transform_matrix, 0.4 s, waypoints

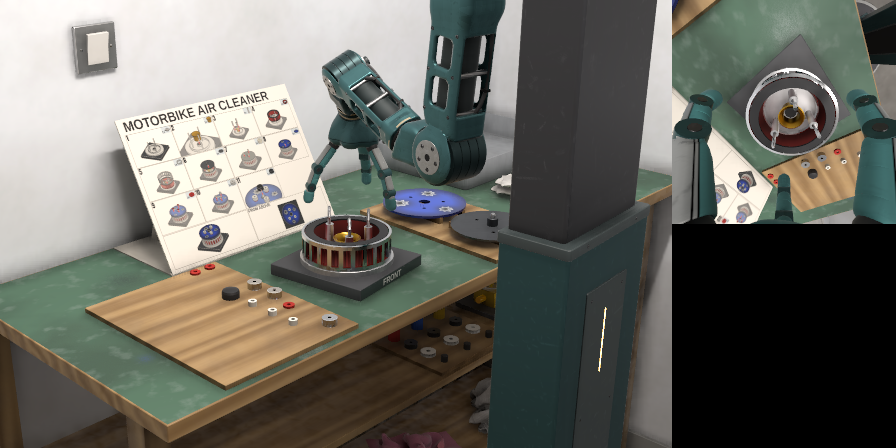R 380 -117 947, 0 0 -100, -44 90 0, 148, tips 0 -85 152, 74 43 152, -75 43 151. Base. Camera -730 1197 1541, 62 -70 -36, -75 -66 0
matrix: -0.898 -0.440 0.002 0.380 -0.440 0.898 0.000 -0.117 -0.002 -0.001 -1.000 0.947; gripper: 0.148; thumb: 0.000 -0.085 0.152; index: 0.074 0.043 0.152; middle: -0.075 0.043 0.151
base: 0.000 0.000 0.000

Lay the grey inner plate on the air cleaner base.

matrix: -0.891 -0.453 -0.003 0.365 -0.453 0.891 0.004 -0.164 0.001 0.005 -1.000 0.953; gripper: 0.126; thumb: 0.000 -0.076 0.153; index: 0.058 0.033 0.153; middle: -0.058 0.033 0.153
